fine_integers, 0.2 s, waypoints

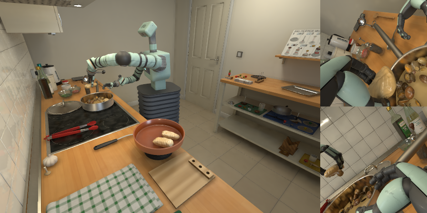R 445 -61 1003, 35 93 -10, 94 -35 0, 46, tips 13 10 104, 18 69 105, 3 69 105. L 560 43 1074, 20 5 -98, -24 97 0, 30, tips 12 -13 104, 17 -56 105, 4 -56 105. Base. Camera 460 1313 1437, -32 -84 -44, -93 36 -1
44519,-6093,100301,-15543,-10841,-14059,4604,1289,998,10437,1809,6865,10519,339,6859,10498,56031,4307,107366,-3530,29140,414,3031,1230,-1342,10421,1740,-5636,10509,376,-5630,10520,0,0,0

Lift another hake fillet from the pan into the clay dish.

44531,-6051,100295,-15616,-10830,-14025,4614,1293,978,10436,1806,6842,10517,342,6864,10495,56067,4306,107443,-3349,29074,395,1621,1268,-2026,10352,1719,-5198,10414,379,-5434,10492,15,-84,-5
